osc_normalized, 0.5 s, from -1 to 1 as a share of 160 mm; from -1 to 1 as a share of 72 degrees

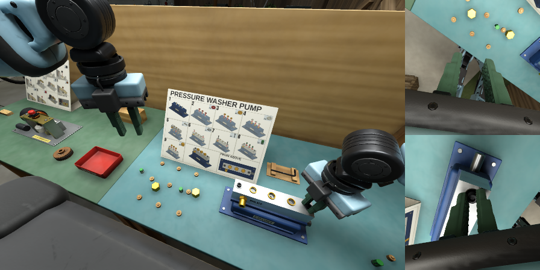R 411 -185 134, 0 0 -100, -83 -56 0, 12. L 351 277 314, 0 0 -100, 42 -91 0, 28. Base. Camera 156 28 545, 69 25 -68, 34 -94 0

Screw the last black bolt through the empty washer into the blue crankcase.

[-0.002, 0.000, -0.001, 0.002, 0.007, -0.472, 0.51, 0.000, 0.000, 0.000, 0.000, 0.000, 0.000, 0.48, 0.000, 0.000, 0.000]
